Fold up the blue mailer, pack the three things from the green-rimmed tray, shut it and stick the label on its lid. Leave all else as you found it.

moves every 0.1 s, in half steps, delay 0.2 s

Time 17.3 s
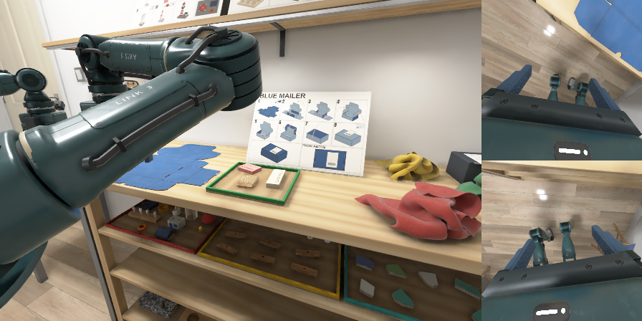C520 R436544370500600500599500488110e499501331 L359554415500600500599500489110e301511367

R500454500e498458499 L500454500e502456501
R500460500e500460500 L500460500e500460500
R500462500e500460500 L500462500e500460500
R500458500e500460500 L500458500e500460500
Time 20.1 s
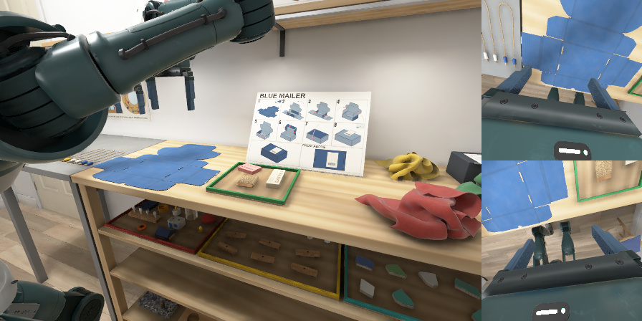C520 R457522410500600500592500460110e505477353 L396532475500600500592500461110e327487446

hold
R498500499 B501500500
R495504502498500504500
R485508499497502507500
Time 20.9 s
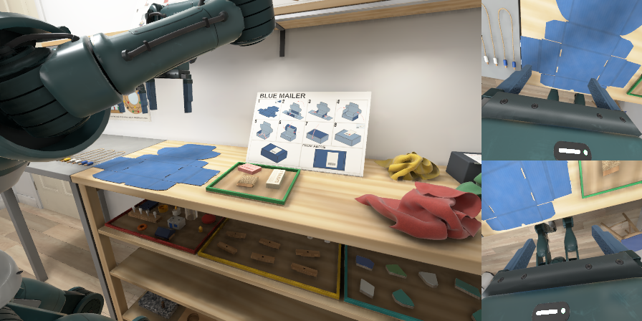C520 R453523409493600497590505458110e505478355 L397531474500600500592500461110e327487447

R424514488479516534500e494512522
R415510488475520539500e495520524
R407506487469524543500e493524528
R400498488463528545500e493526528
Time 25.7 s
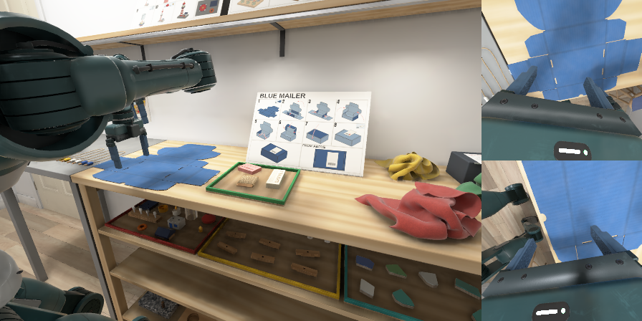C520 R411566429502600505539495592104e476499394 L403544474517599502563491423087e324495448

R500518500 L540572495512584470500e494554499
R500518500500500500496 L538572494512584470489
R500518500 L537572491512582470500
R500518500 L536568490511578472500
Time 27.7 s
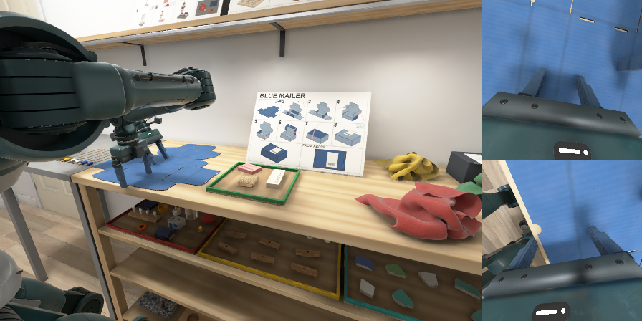C520 R411583430501600505539495592100e475509395 L418581472547586481461501408060e327524447

R509502518
R512500521
R509498518
R506494512
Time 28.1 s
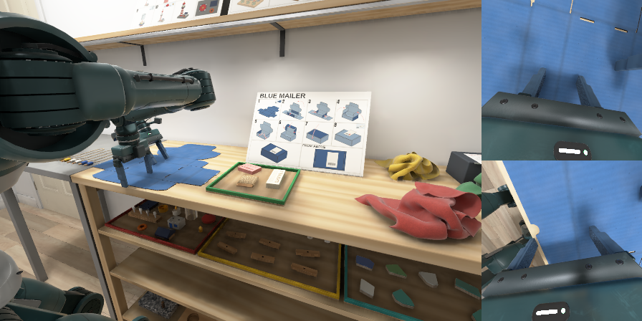C520 R412583431501600504539496592100e475510395 L418581472547586480461501408060e327524447

R506488512
R506480512
R507474514
R507470517
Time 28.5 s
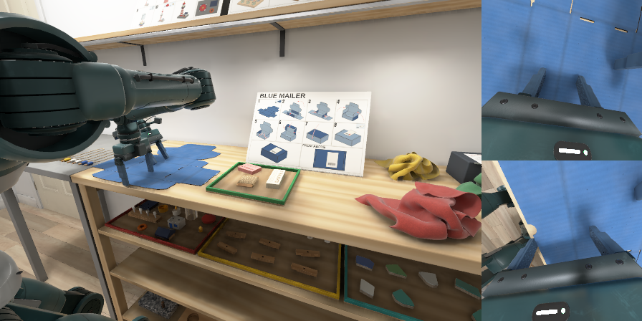C520 R412582432502600504539496592101e475509395 L418581472547586480461501408060e327524447

R509468522500500500500
R511468528496502503500
R511472528492502503500
R506480512
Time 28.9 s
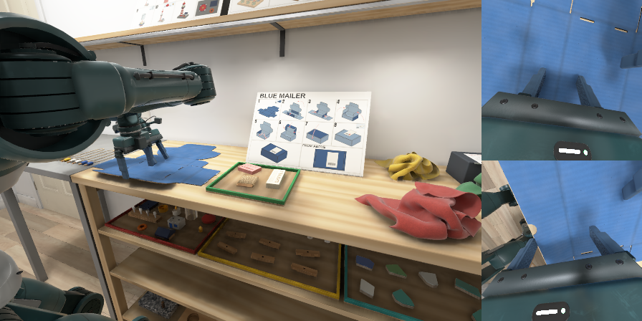C520 R413576433501600502539497592102e475507395 L418581472547586481461501408060e327524447

R495490491503500499500
R490514475508500497500
R487536472513500495500e503502499
R493544483516500494500e498504504
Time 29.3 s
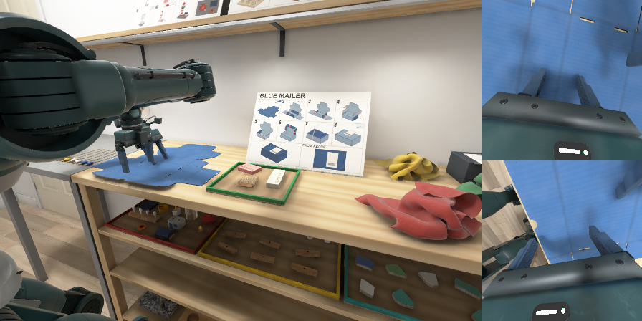C520 R413573433500600500539500592100e476505395 L418581472547586480461501408060e327524447

R499538497519500493500
R506520512520500492500
R507500519520500492500
R508476521517500493500
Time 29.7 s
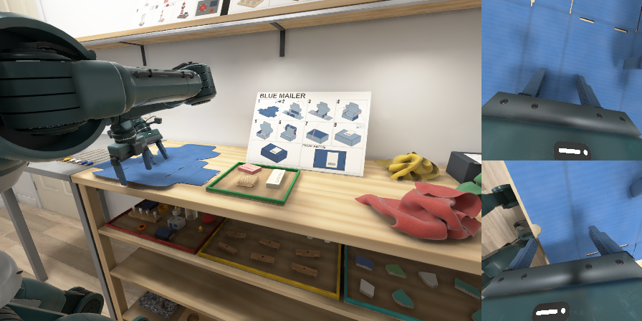C520 R412581430505599513539486591100e475506395 L418581472547586480461501408060e327524447

R508462520513500495500
R511458523
R515460529503500499495
R521466534
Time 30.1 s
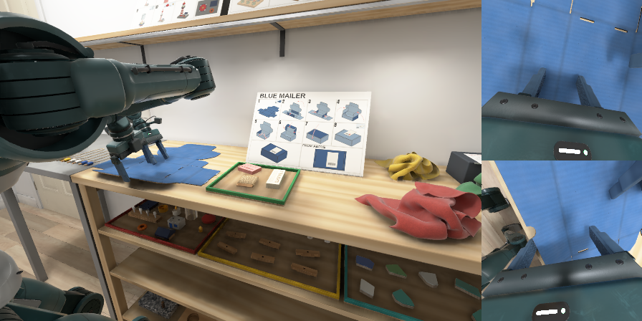C520 R413575433509597523538475589101e475503395 L418581472547586481461501408060e327524447

R530472539501502498485
R541482535 L494528495
R550490530501500498485
R552498525500500500500
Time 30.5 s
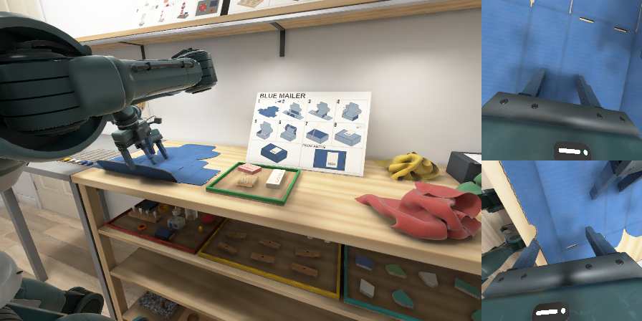C520 R417568439509597523538475589084e477499394 L418581472548586481461501408060e327524447

R552504525497500501487
R548514525493500501500e516504490
R544524528490500502495e512510493
R535534528490500502500e502520501
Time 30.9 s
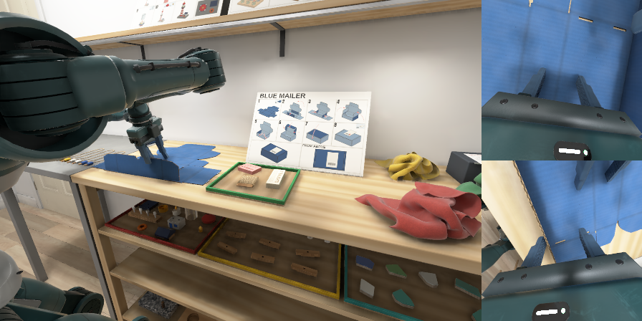C520 R426568443508597522538477589062e482499390 L418581472548586481461501408060e327524447

R527540531490500502500e496528505
R518548528492500503500e489530508
R514550522495500502500e489526508
R510544516
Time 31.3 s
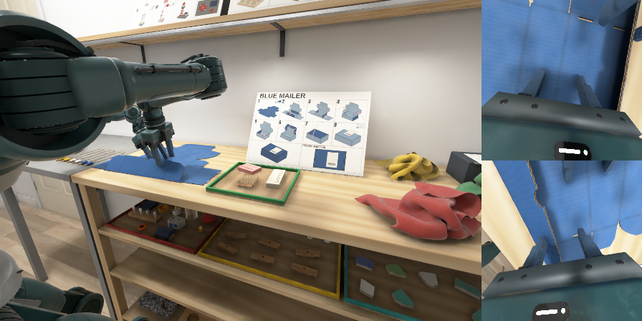C520 R432573448506599515539484591060e482503390 L418581472548586481461501408060e327524447

hold
R508536511502502496500 L495528496
hold
hold
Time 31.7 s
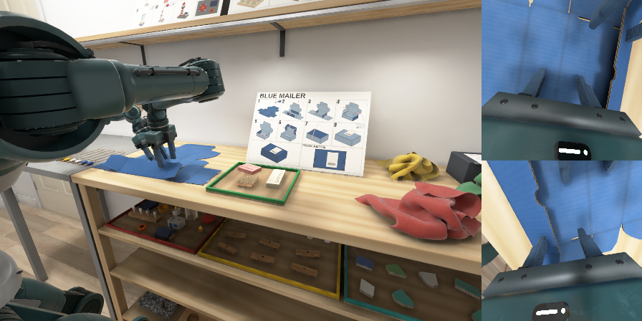C520 R433575450504599512539488591060e481505391 L418581472548586481461501408059e327524447

hold
hold
hold
hold
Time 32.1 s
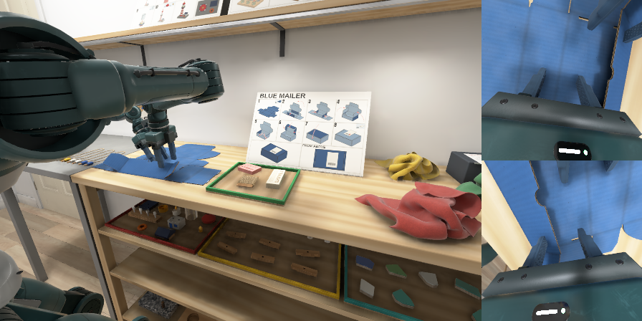C520 R433576450504599511539488591060e481505391 L418581472548586481461501408059e327524447

R506526505
hold
hold
hold
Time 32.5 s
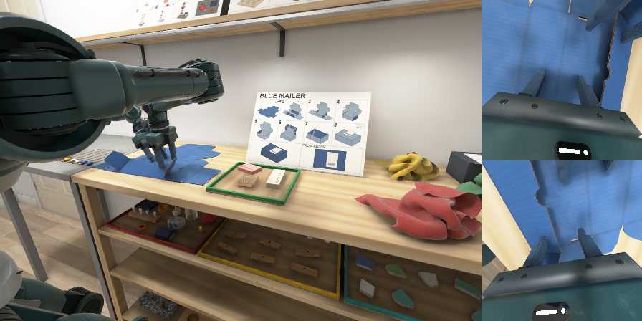C520 R433577450504599512539487591060e481505391 L418581472548586481461501408059e327524447

hold
hold
hold
hold
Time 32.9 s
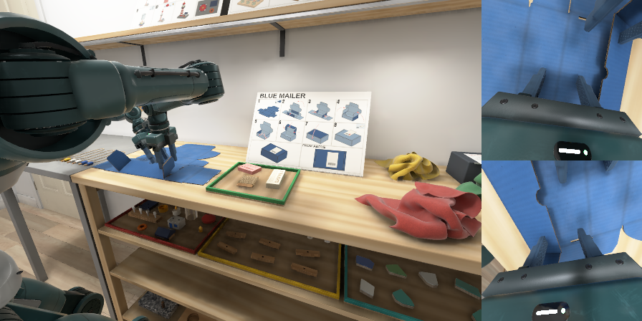C520 R433577451505599512539487591059e481506391 L418581472548586481461501408059e327524447

hold
hold
hold
hold
hold
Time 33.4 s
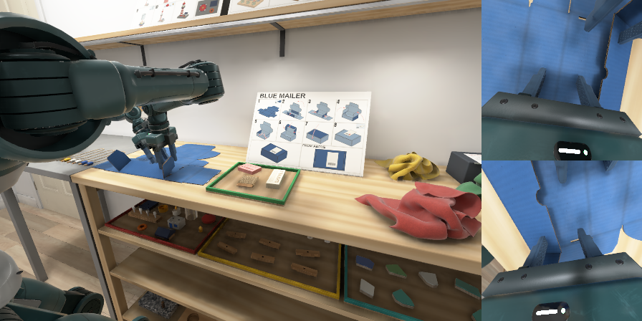C520 R433577451505599513539486591059e481506391 L418581472547586481461501408059e327524447

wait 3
R498486486498500499500
R490460466496500500500
R481454447496500500500
R479468432495500502500
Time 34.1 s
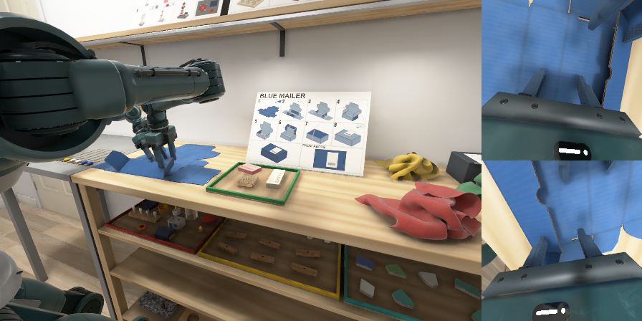C520 R433575449505599512539487591059e481505391 L418581472547586480461500408059e327524447

R487490425494500504500
R501510423492500503500e532496475
R520532430487500505500
R532542442484500506500
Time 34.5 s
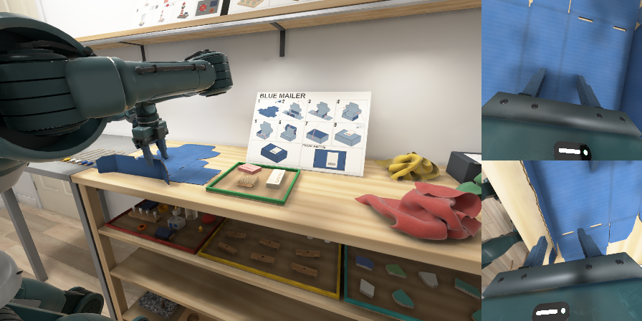C520 R429569434503600509540491591059e486501387 L418581472547586480461500408059e327524447

R525532466487500505500
hold
R499502502
hold
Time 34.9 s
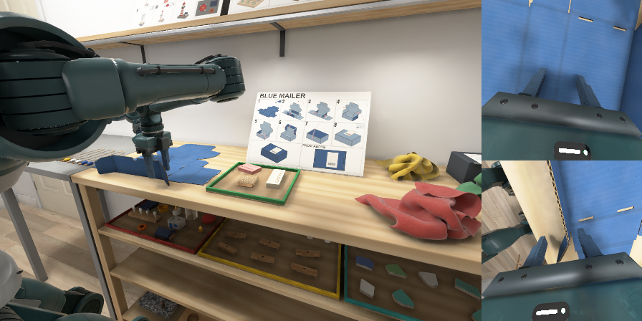C520 R434576424500600500540500592059e493504382 L418581472547586481461500408059e327524447

hold
hold
R501502503
R502504505
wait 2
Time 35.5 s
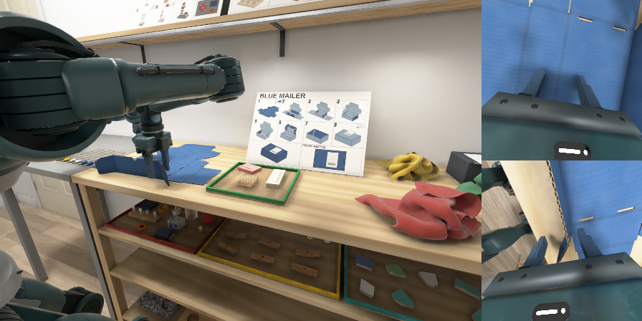C520 R434576424500600500540500592059e493504382 L418581472547586480461500408059e327524447

hold
R526508510500498500500
R551516522500496500500
R560520533
R549518541501498503500
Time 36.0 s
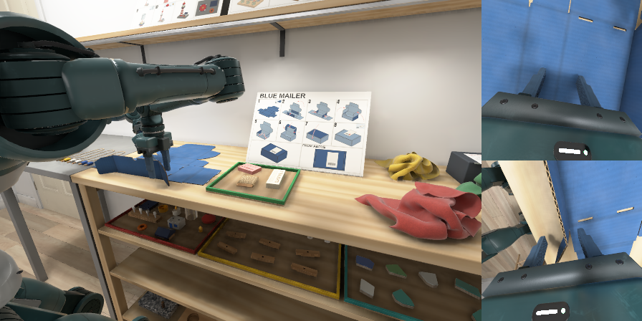C520 R437577425500600500539500592059e495505380 L418581472547586480461501408059e327524447

R536512550503498508500
R525508559505500513500e500508500
R505504564507500514500
R484502566507500514500
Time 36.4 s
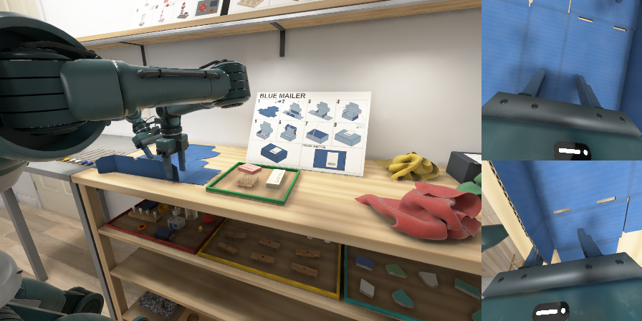C520 R447580434496600501537500593060e496508379 L418581472547586480461501408059e327524447

R462500557507500517500
R450500545507500517500
R440502524507500517500
R434502504507500514500
